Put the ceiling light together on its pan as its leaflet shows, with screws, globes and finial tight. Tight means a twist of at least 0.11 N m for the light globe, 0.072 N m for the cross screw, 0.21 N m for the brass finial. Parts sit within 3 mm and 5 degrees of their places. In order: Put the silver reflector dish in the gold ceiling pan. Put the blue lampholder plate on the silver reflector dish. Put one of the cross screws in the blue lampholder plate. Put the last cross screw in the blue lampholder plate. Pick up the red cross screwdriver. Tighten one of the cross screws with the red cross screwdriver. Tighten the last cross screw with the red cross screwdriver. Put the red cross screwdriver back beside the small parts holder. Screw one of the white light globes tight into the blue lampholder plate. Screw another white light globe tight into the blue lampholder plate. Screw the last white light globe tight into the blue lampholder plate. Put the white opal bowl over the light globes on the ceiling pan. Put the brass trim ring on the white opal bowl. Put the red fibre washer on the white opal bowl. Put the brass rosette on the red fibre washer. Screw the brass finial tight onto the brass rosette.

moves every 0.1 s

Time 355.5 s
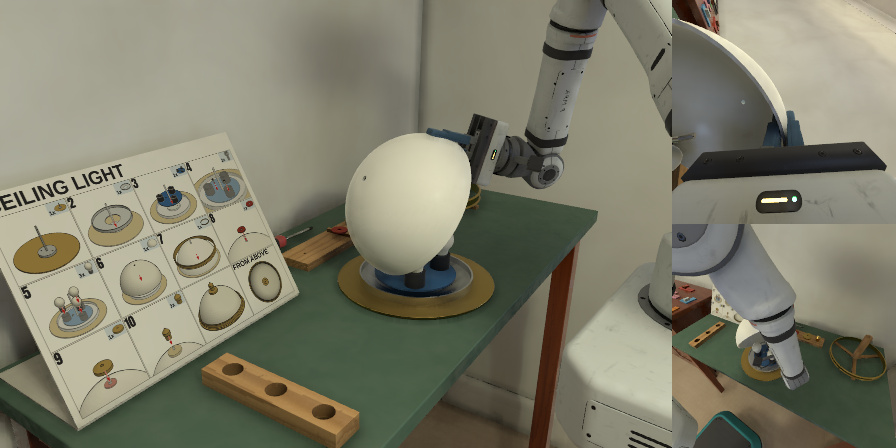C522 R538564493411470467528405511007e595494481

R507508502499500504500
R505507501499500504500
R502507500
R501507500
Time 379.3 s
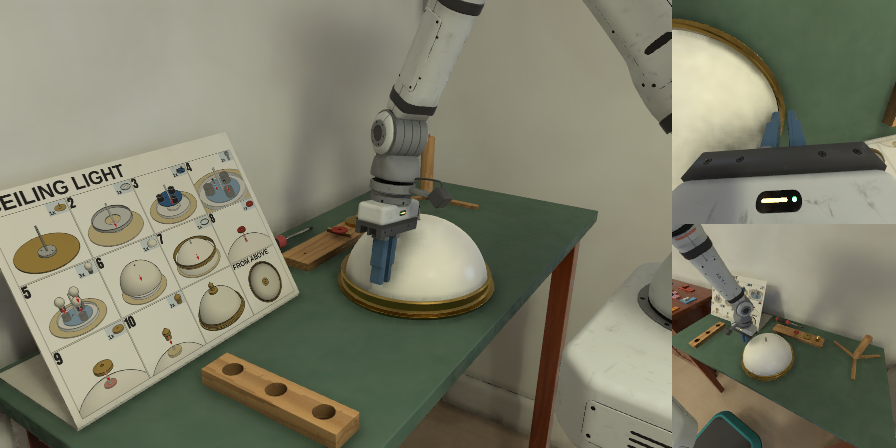C522 R518615466489598486443482420011e559476444

R501478500
R500472499
R500480499
hold
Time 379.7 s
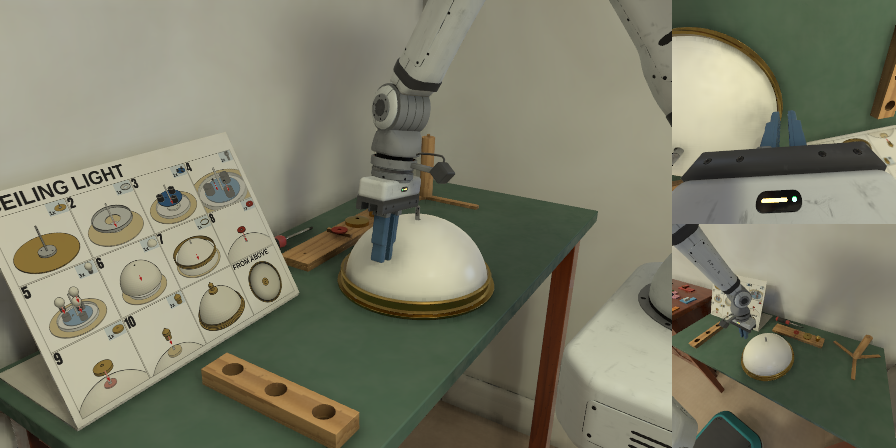C522 R518606466489599487443483420011e564471440

hold
hold
hold
hold
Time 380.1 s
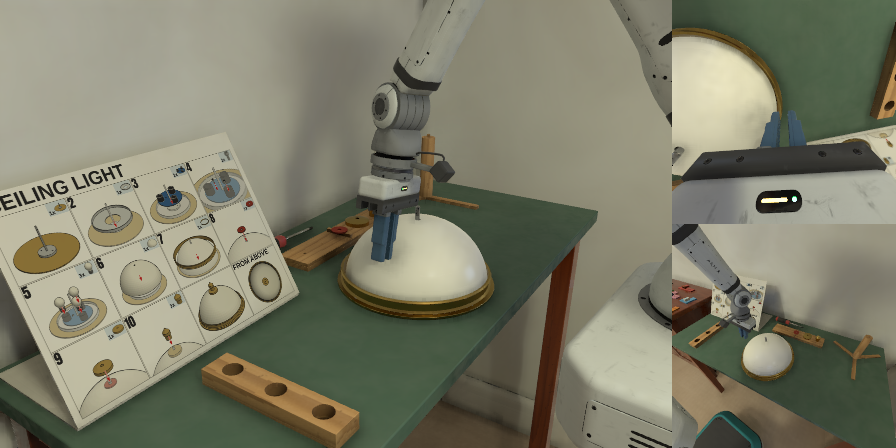C522 R518606466489599487443483420011e564471440

R499484504
R498471511500499500505
R495477525502499499500
R491492540502500498511
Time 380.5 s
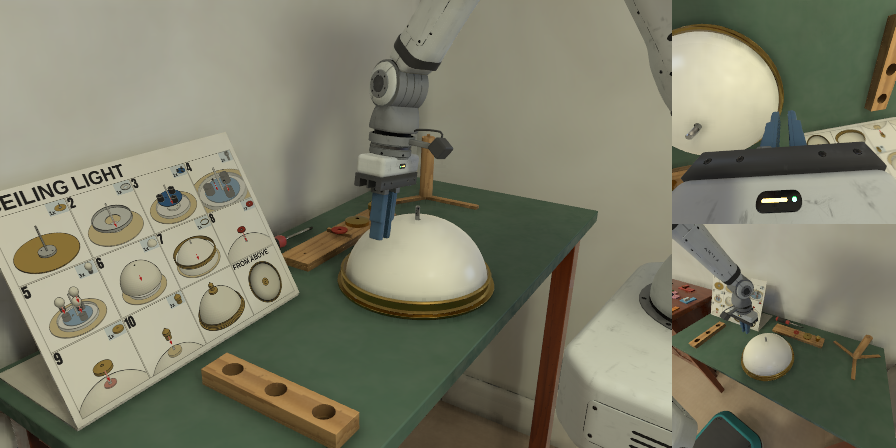C522 R517598471490599488444484419011e567469438

R487503551502500498500
R487507556503500498508
R488508557504500498500
R487509558504500497505
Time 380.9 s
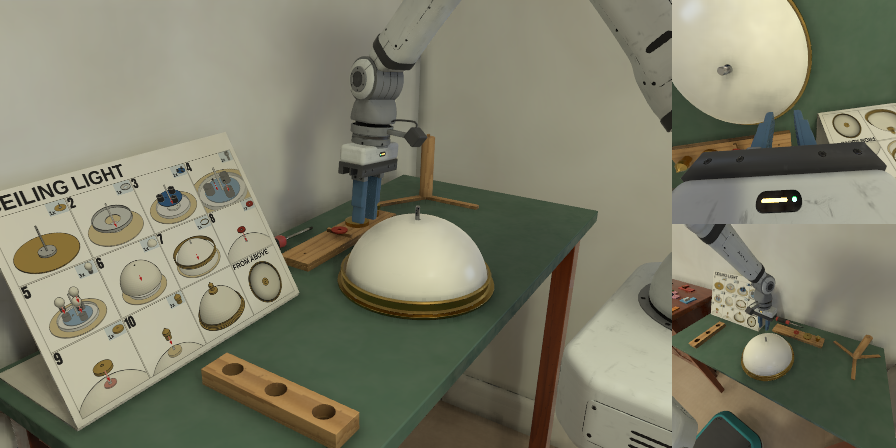C522 R512600494493599491443489419028e562478450

R487509558503500497500
R487509558503500498505
R487508557504500498500
R487508556504500498505
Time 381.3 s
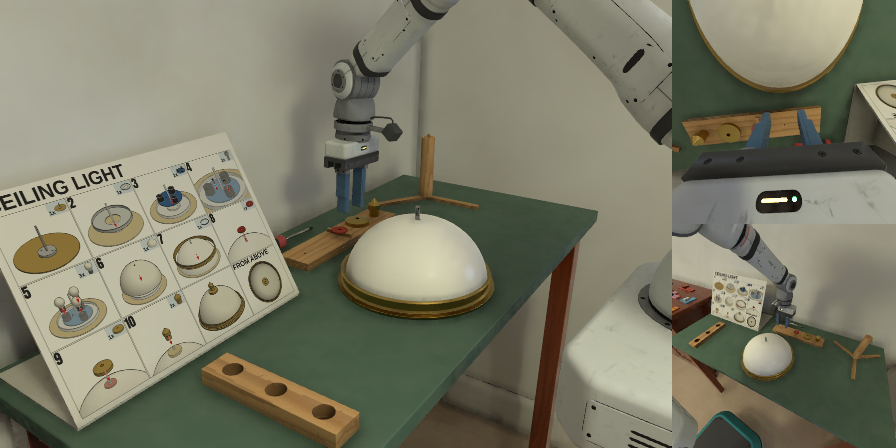C522 R506603519497600495443495418038e557493463

R487511552504500498500
R490515545503500499500
R493521529502500499500
R497525513
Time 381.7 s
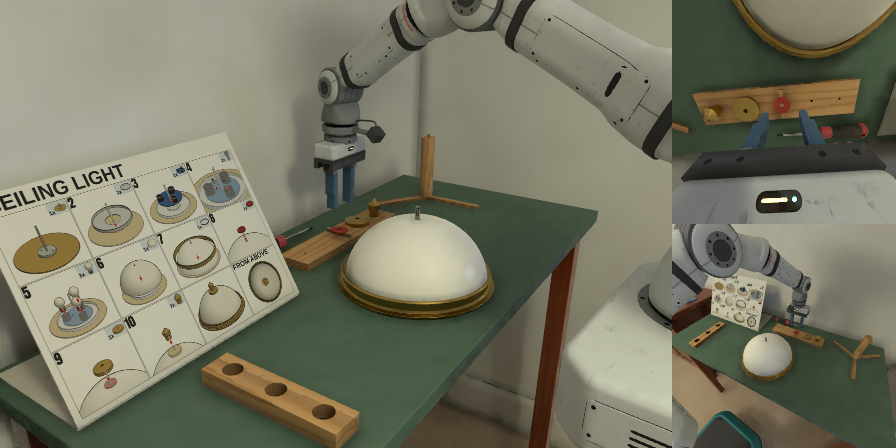C522 R502610538500600499443499418043e553510473

R498518504
hold
R500500500
hold
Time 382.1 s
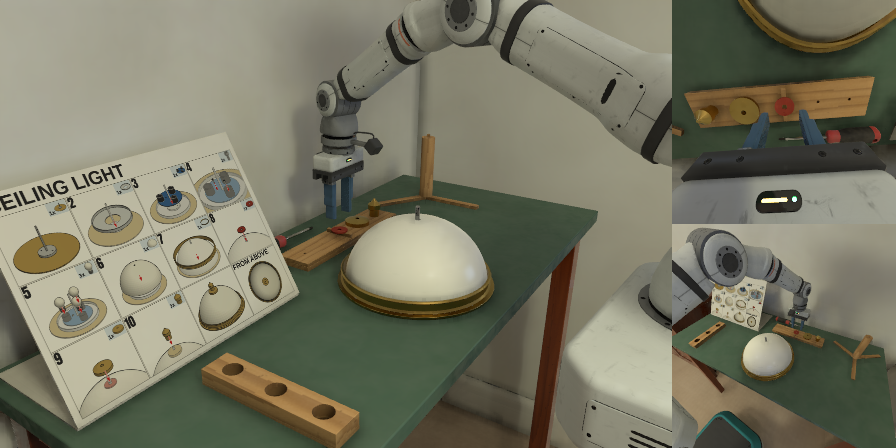C522 R501614539500600499443500418043e552513474

hold
hold
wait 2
R501505499501500500497
R501511498
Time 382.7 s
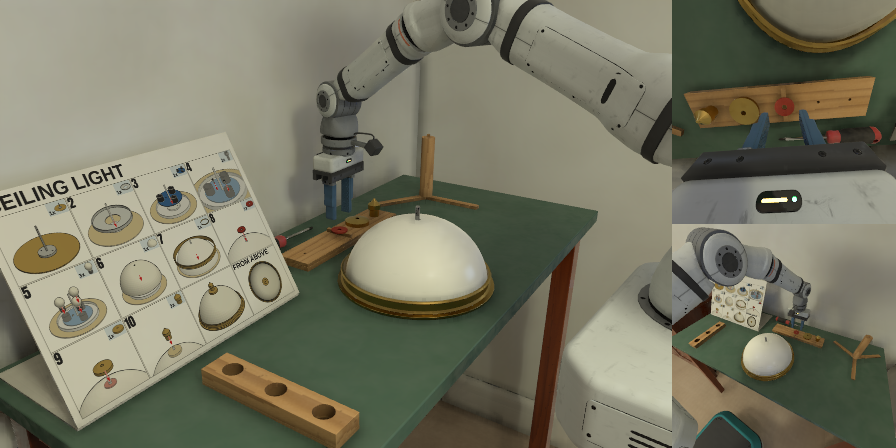C522 R501615539500600500443500418043e552513474

R500513498500500500507
R500512499
R500511500
R500510500
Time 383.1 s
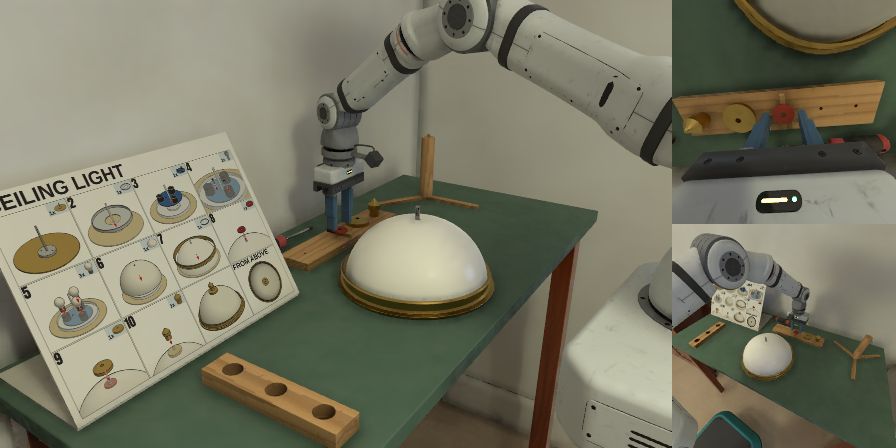C522 R501621538500600500443500418040e551516475

R500509500
R500507500
R500504500
hold
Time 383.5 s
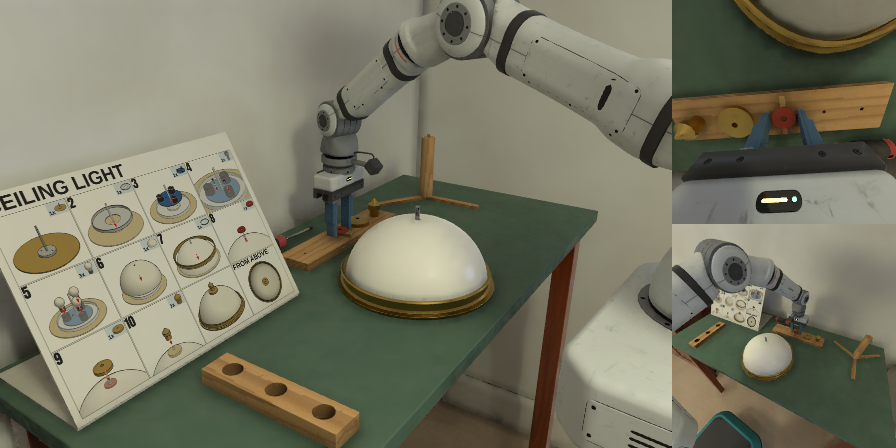C522 R501624539500600500443500418040e551518475

hold
R501499500500500500496
hold
hold
hold
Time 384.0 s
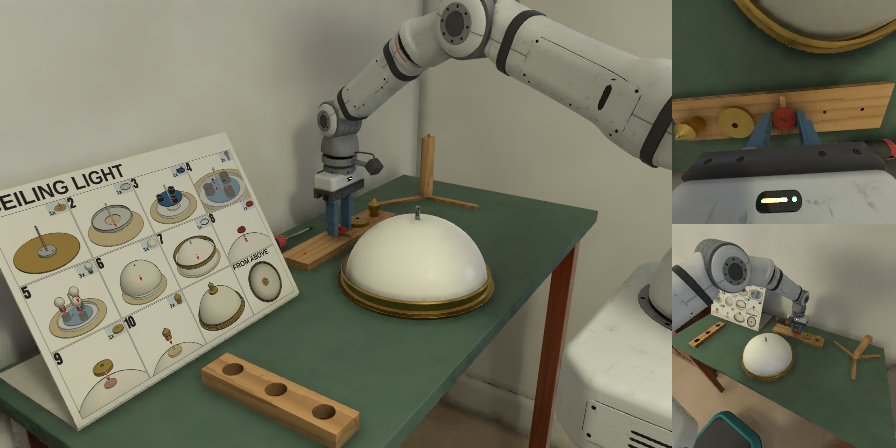C522 R502624539500600500443500418036e551518475

R500500500500500500496
hold
R500500500500500500496
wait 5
R502483496
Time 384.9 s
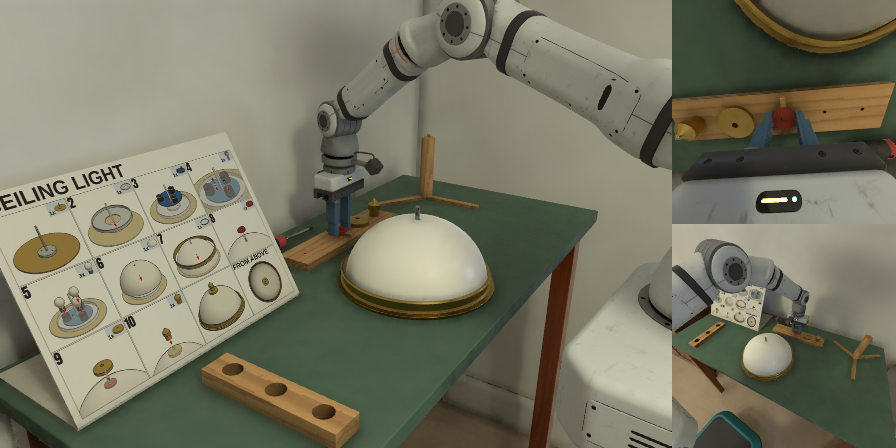C522 R502623538500600500443500418032e551518475

R506468491
R514463480
R521469470
R526472463
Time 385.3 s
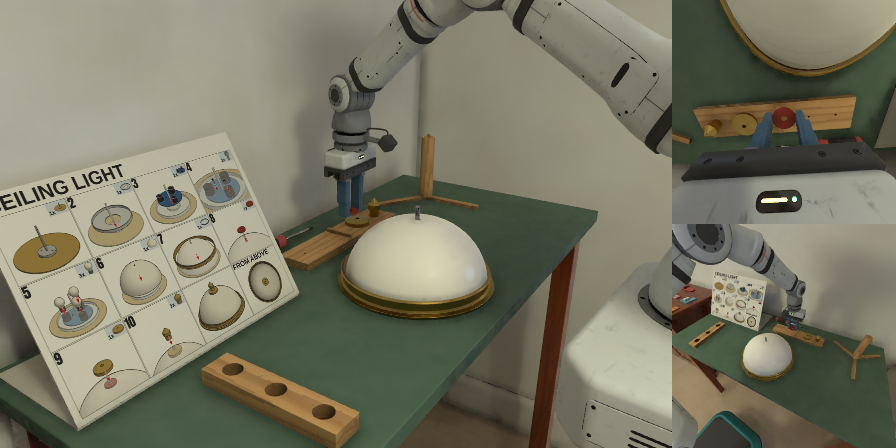C522 R508609529500600501443500418032e555501469

R528474459
R529474458
R529474458
R529474458
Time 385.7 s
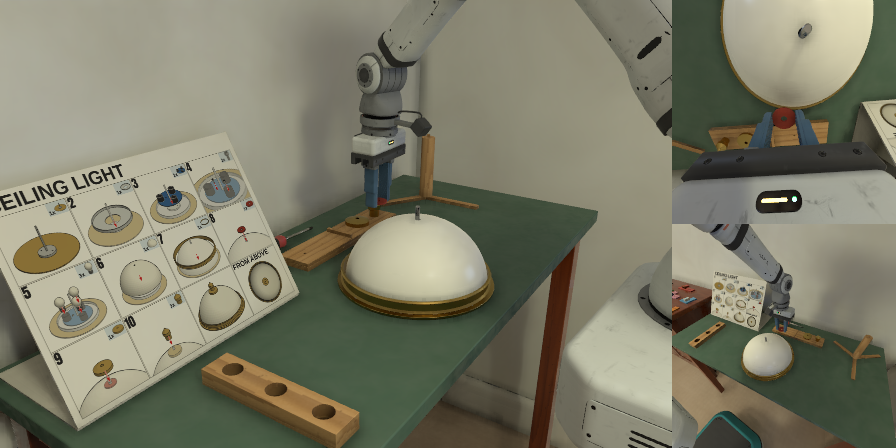C522 R521598511500600501443500418032e564482457

R528475458
R526481462
R522488469
R512494482
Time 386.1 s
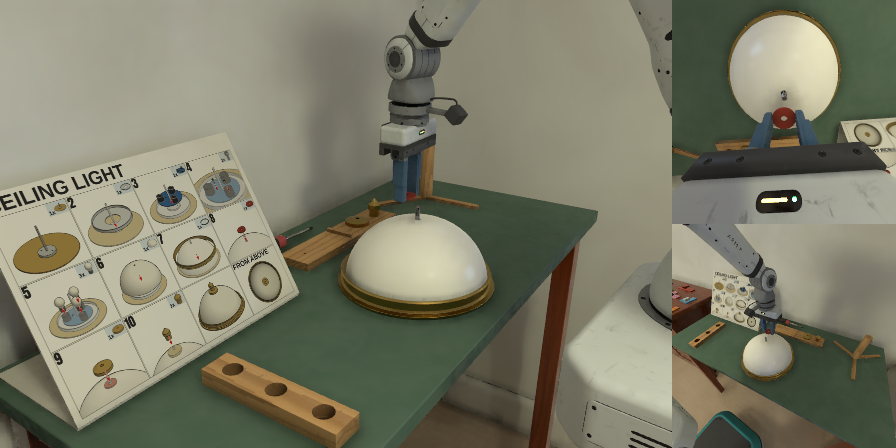C522 R531591496500600500443500418032e574469444

R504498494
hold
hold
hold
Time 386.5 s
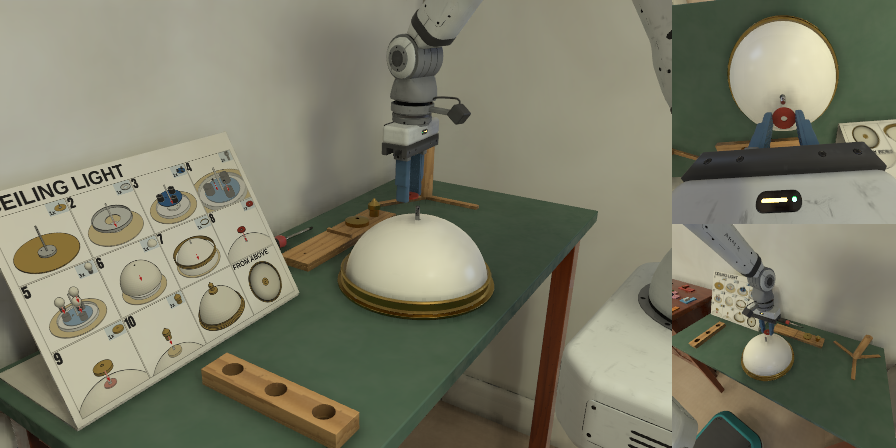C522 R532591495500600500443500418032e574468443

hold
hold
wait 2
R506503495
R512507491
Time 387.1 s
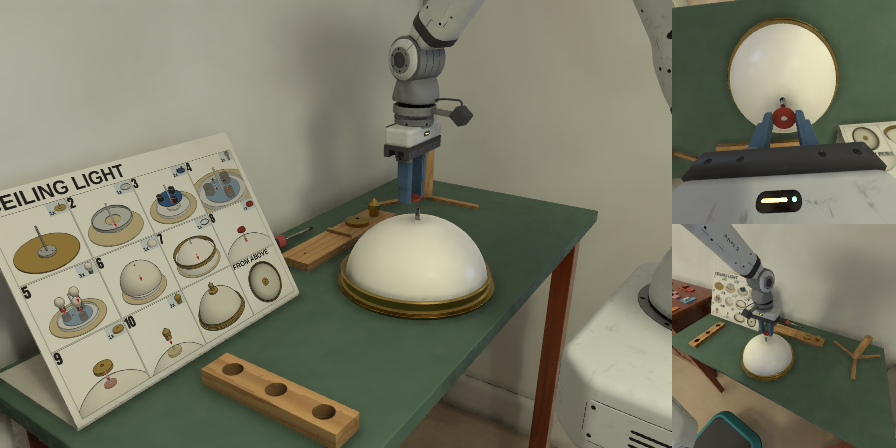C522 R532591495500600500443500418032e575468443

R511509493
R505509497
R501510499
R500510499
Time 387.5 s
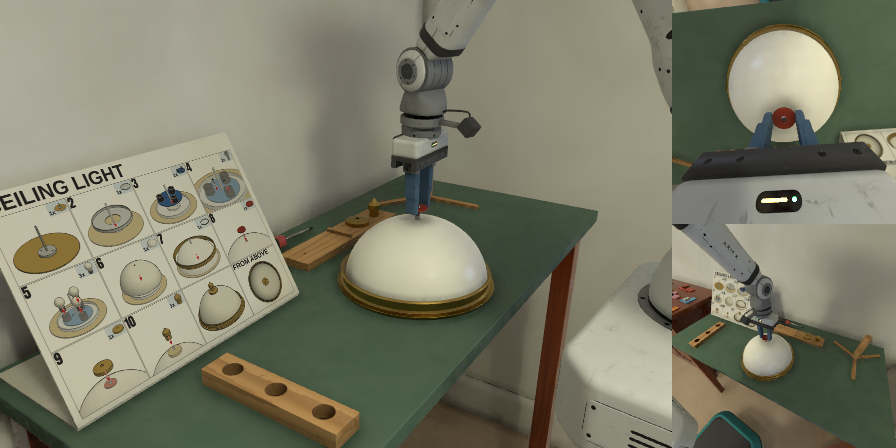C522 R535596493500600500443500418032e575468444

R500511500
R500511500
R500507500
hold
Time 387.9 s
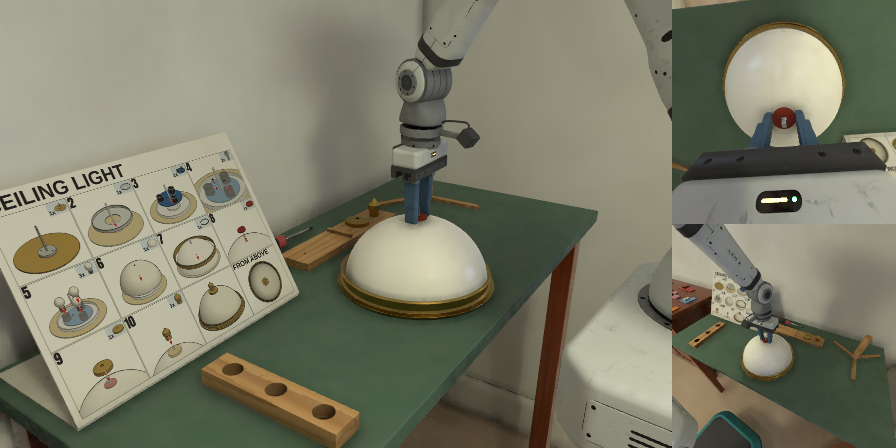C522 R535599493500600500443500418032e573470446

hold
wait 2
R500496500
R500494500
R500498500
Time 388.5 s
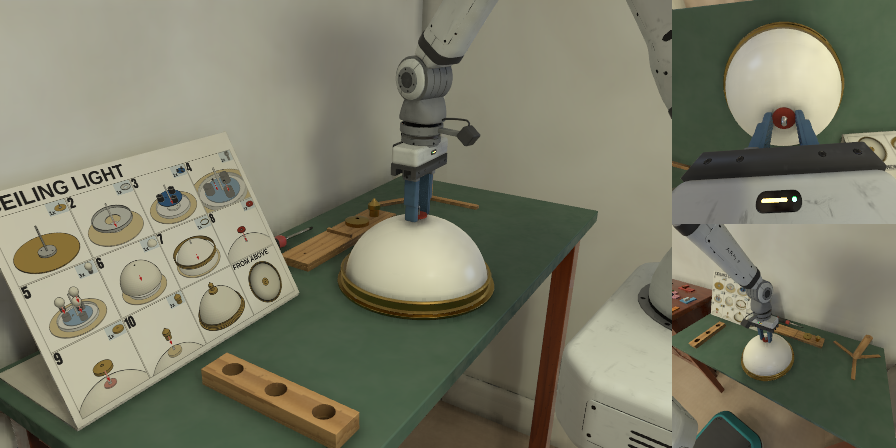C522 R535598493500600500443500418032e573469445

R500504500
R500505500
hold
hold
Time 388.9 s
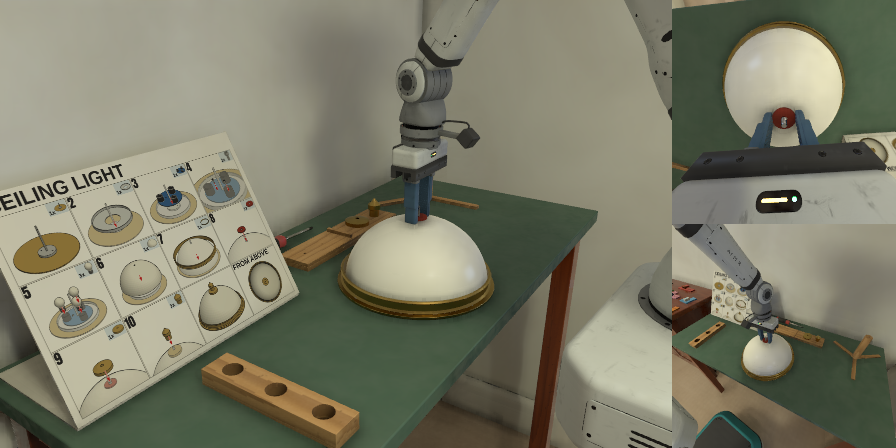C522 R535599493500600500443500418032e573470446

R500500500500500500514
R500500500500500500509
hold
hold
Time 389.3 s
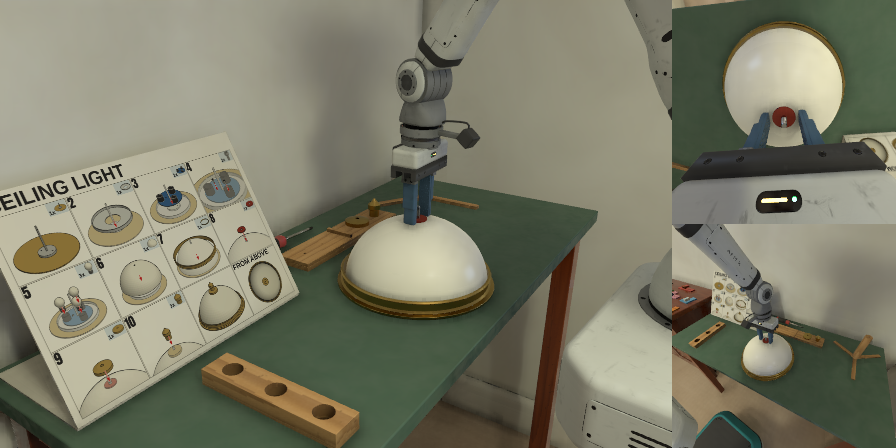C522 R535599493500600500443500418041e573470446

hold
hold
R499486504500502500500
R496475510500506500505
R491483523500512500500
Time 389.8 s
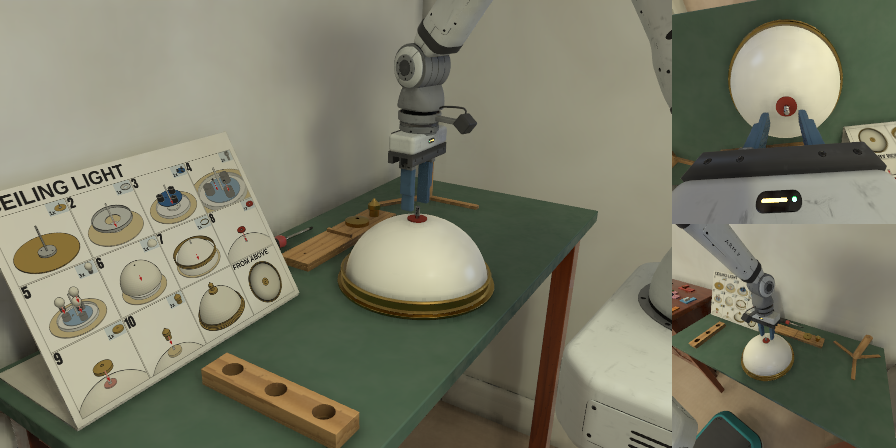C522 R534593496500600500438500422043e575469444

R486501537500518500509
R481515548499523500500
R480519551500525500505
R480521552501526501500
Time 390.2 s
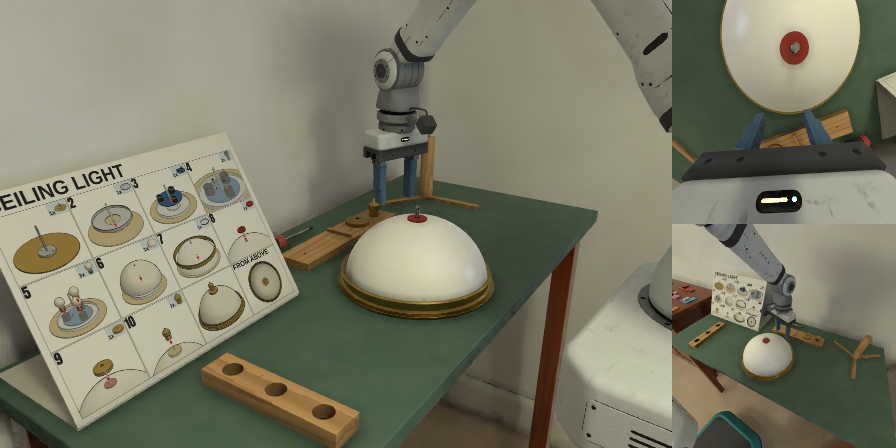C522 R527598513500600500418500443055e569479456

R479521553501526501505
R479521553500526500500
R479521553500526500504
R480522553501526501500
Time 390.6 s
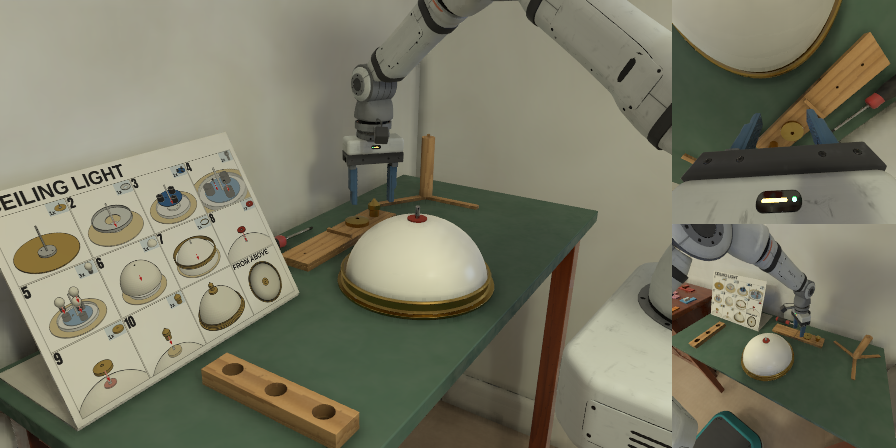C522 R517608539500600499401500484064e562498471

R481523550501525501500
R485525539500519500500
R489525525500512500500
R495516512501506501500
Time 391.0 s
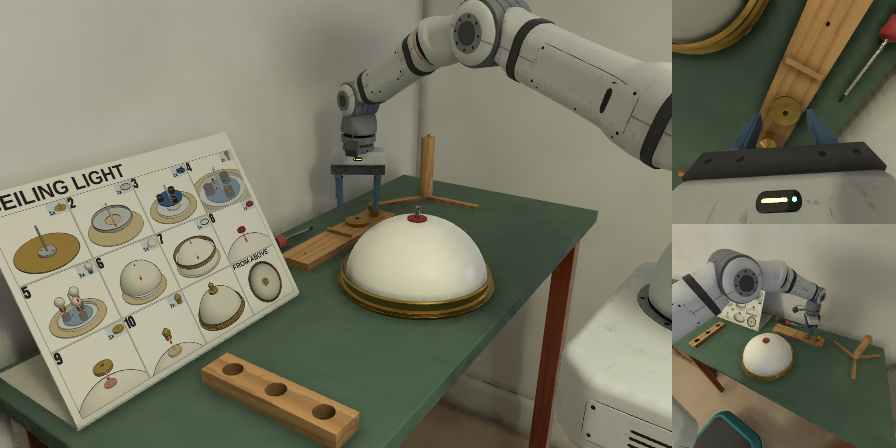C522 R511618553500600499400501508064e557522481

R498506504501502501505
hold
R500500500
R500499500501500500497
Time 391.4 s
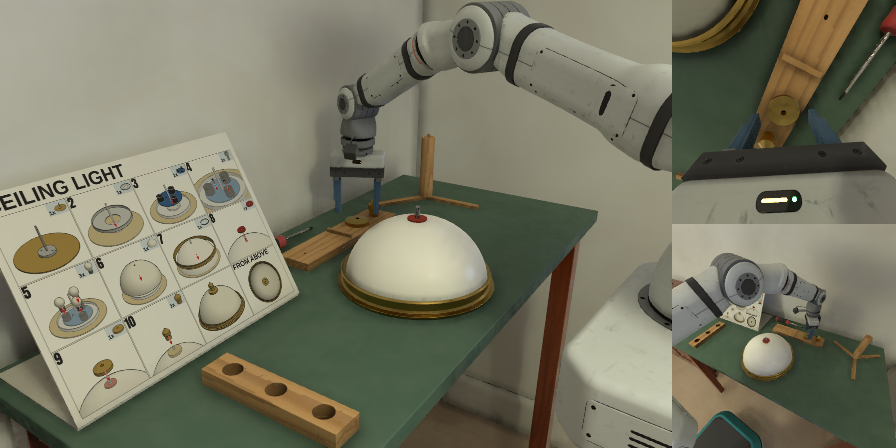C522 R511619554500600500400500509069e557524482

hold
R500500499500500500500
R500500500
hold
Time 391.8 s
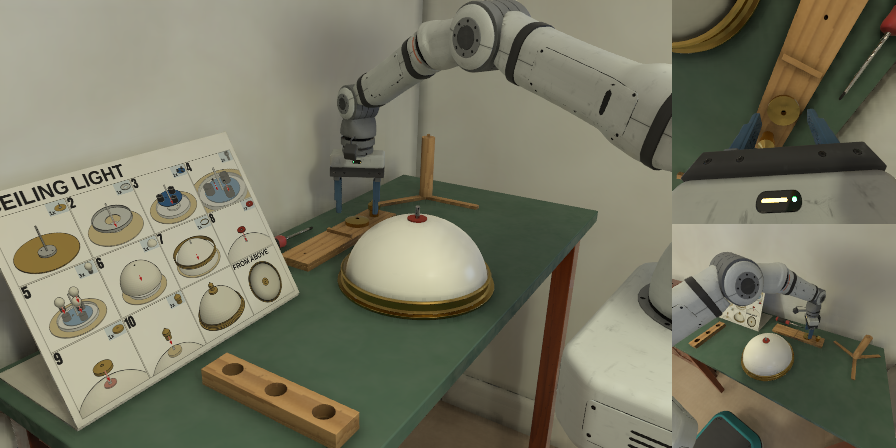C522 R511619554500600500400500509066e557523482

hold
hold
hold
R501505500500500500494
R501510500
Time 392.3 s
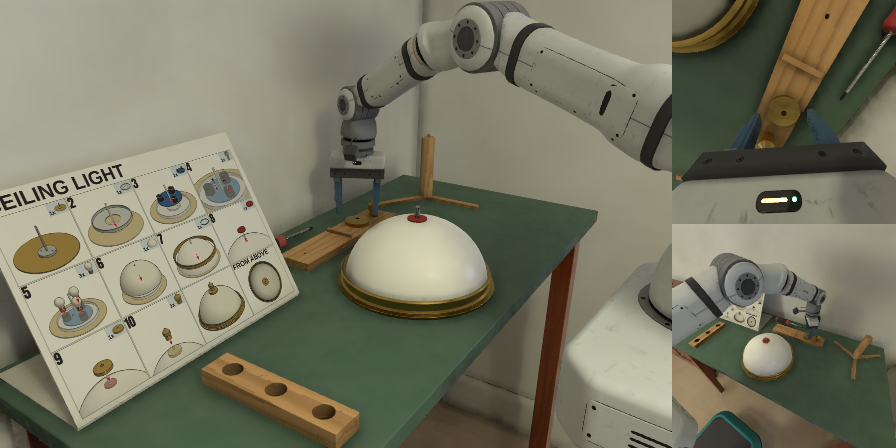C522 R511619554500600500400500509066e557524482

R500512500
R499510500
R500507500
R501505500
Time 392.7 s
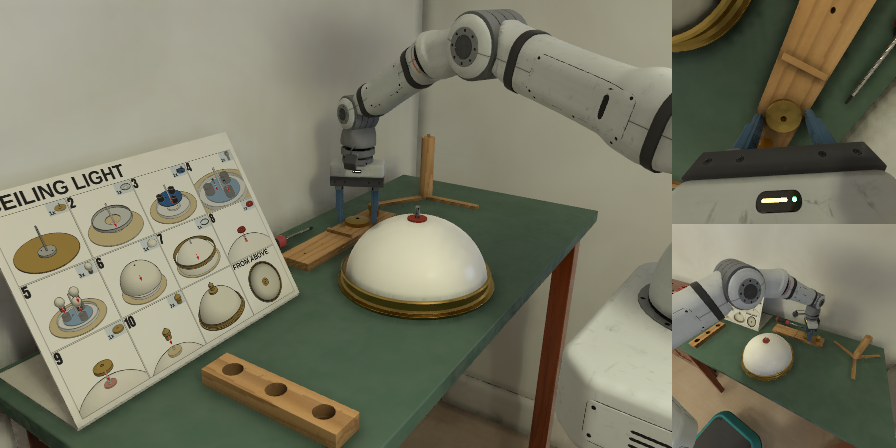C522 R511624554500600500400500509060e557526483

R501503500
R500501499
hold
R500499500500500500494
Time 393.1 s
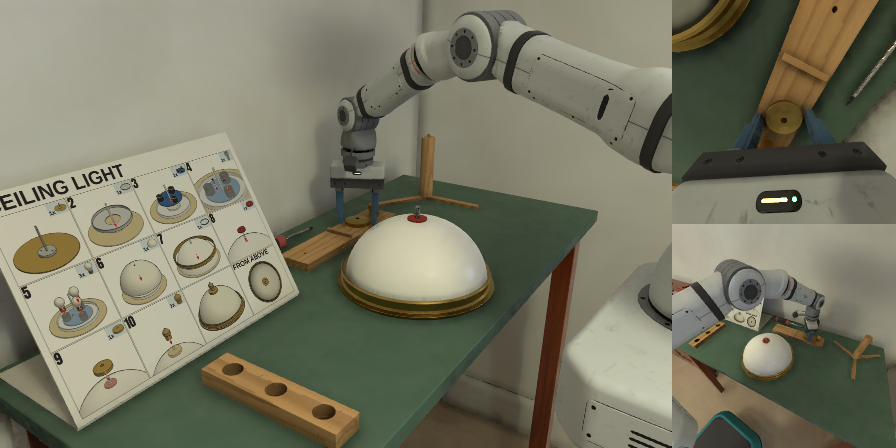C522 R511625554500600500400500509060e556527483

hold
R500500500500500500494
R500500500500500500494
R500500500500500500494
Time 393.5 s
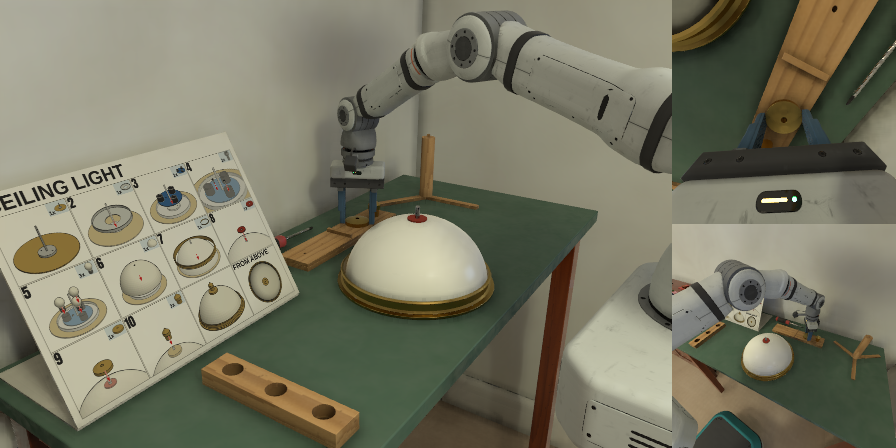C522 R511625554500600500400500509051e556527483

hold
R500500500500500500494
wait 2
R502482495
R506466488
R512460473
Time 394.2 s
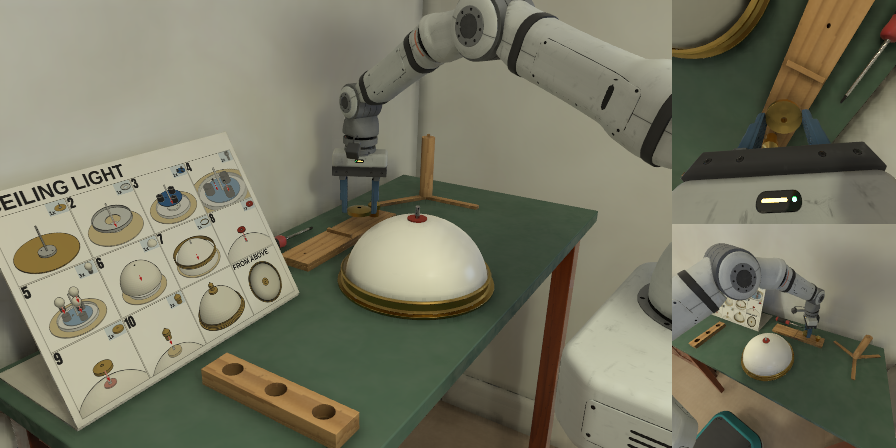C522 R513616550500600500400500509051e558519481

R518467460
R522471453
R524472449
R524472448
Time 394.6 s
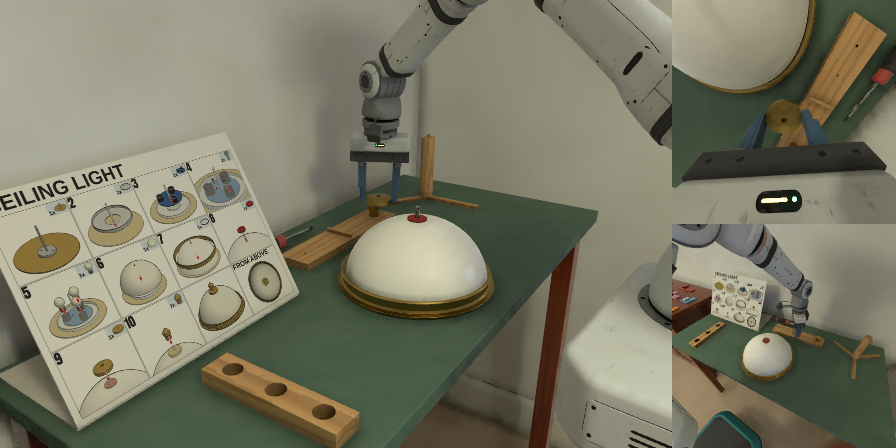C522 R522603530499600501400499509051e564493469

R523472448
R524473449
R524474450
R521479453
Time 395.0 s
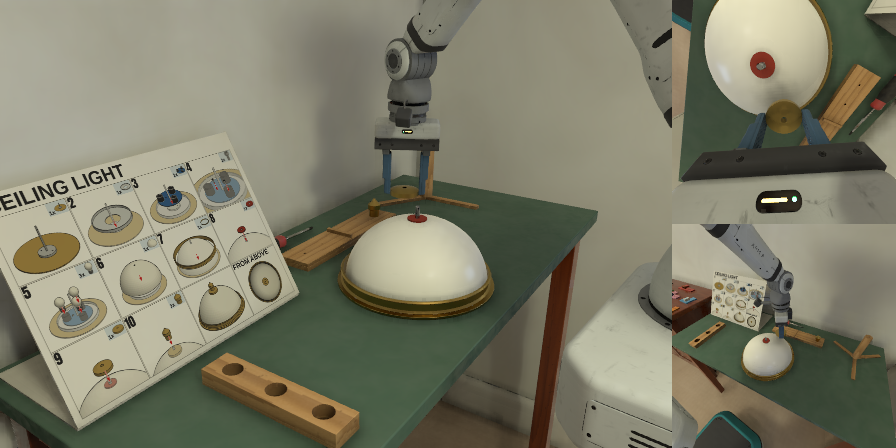C522 R531593511499600501400499509051e572474453

R517485460
R510493477
R504498493
hold
